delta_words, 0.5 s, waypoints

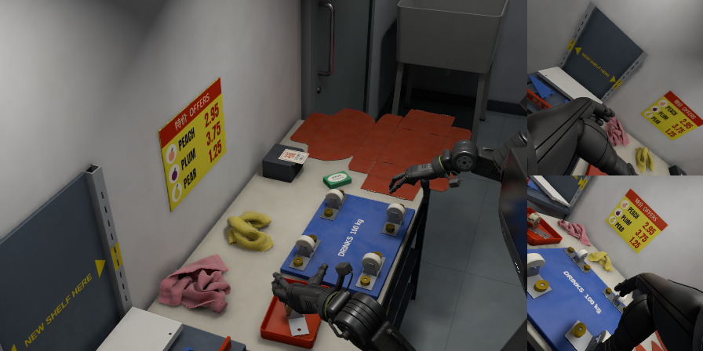R 379 1077 1457, -23 97 7, -93 -24 27, 81, tips 13 -10 103, 20 90 104, 5 89 105, -8 34 54, -18 33 49. L 40 865 919, 1 22 97, 97 -22 4, 81, tips 13 10 103, 18 -89 104, 3 -89 105, -11 -90 102, -24 -88 86. Base. Camera 1249, -2 56 83, 100 4 0

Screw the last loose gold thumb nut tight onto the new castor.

R right 7 up 10 near 3 tipaway 1 tipleft 3t500500500i500500500m500500500r500500501l501500502 L left 1 away 1 tipaway 0 B500500500
